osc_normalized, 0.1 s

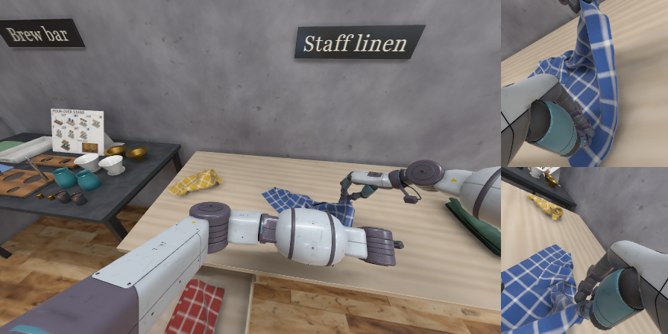R 748 -315 960, 13 17 -98, 60 77 21, 0, tips 17 55 150, 32 66 154, 5 68 154. L 595 -249 822, -1 -1 -100, -93 -37 1, 0, tips 21 -57 152, 31 -65 155, 11 -65 156. Base. Head 9 35. Camera 200 13 1464, 81 12 -58, 15 -99 0

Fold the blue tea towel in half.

[-0.049, -0.010, -0.005, 0.000, 0.000, -0.007, 1.00, 0.000, 0.000, 0.000, 0.000, 0.000, 0.000, 0.000, 0.000, 0.000, -0.047, 0.015, 0.000, -0.002, 0.005, -0.017, 0.99, 0.000, 0.000, 0.000, 0.000, 0.000, 0.000, 0.000, 0.000, 0.000, 0.000, 0.000, 0.000, 0.000, 0.000]
